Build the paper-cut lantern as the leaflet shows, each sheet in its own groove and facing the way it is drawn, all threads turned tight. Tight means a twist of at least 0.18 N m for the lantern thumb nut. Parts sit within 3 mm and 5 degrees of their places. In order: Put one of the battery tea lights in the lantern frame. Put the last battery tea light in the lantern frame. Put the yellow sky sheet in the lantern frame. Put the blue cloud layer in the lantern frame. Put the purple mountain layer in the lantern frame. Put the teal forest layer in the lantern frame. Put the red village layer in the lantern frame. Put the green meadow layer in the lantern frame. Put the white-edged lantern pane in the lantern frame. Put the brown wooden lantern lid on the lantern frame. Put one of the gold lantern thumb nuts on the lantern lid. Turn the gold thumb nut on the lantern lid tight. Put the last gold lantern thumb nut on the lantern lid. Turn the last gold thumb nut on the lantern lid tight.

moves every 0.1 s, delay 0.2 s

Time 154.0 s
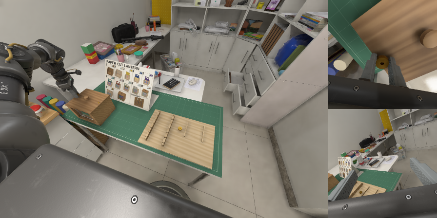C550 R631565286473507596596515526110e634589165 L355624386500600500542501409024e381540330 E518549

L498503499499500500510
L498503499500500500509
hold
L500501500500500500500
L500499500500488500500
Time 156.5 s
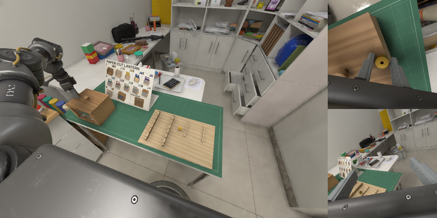C550 R631565286473508596596514526110e634589165 L355624386500600500434500575033e384546332 E518549

L500500500500436500500
L501500500500437500500e499500501
L501500499500437500500
L500499499500436500500e498497498
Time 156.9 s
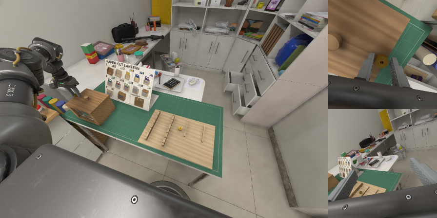C550 R631565286473508596596514526110e634589165 L355623386500600500400500503033e384546333 E518549

L499499499500436500500e499498500
L500499500500437500500
L500499500501436500500
L500500500501448500500
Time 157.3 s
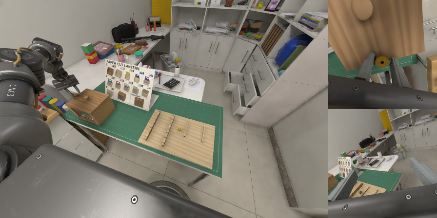C550 R631565286473507596596514526110e634589165 L355624386500600500430499429033e384546333 E518549

L500500500500470500500
L500500500
hold
hold
